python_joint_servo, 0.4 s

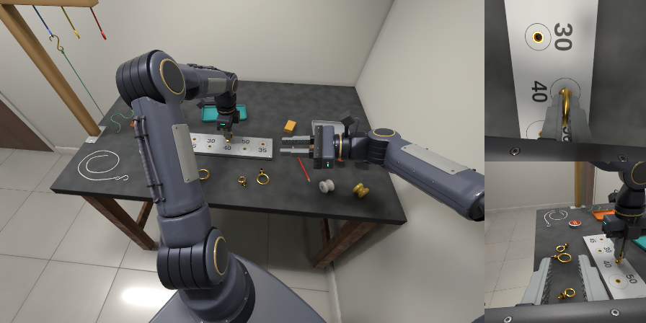R joints -11 57 29 78 41 58 71, 412 217 215, -43 87 -25, 89 45 4, 30. L joints 37 30 10 82 -26 60 -78, 459 480 56, 1 -1 -100, 87 50 0, 6. Torso joints 442. Camera 32 51 650, 48 40 -78, 64 -77 0
right.servo_j([-0.189, 0.987, 0.508, 1.370, 0.712, 1.020, 1.236])
right.gripper.move(0.030)
left.servo_j([0.647, 0.525, 0.175, 1.430, -0.445, 1.055, -1.360])
left.gripper.move(0.006)
torso.move(0.442)

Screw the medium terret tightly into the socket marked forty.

right.servo_j([-0.189, 0.987, 0.508, 1.369, 0.712, 1.021, 1.237])
left.servo_j([0.787, 0.548, 0.385, 1.428, -0.568, 1.102, -2.274])
left.gripper.move(0.000)
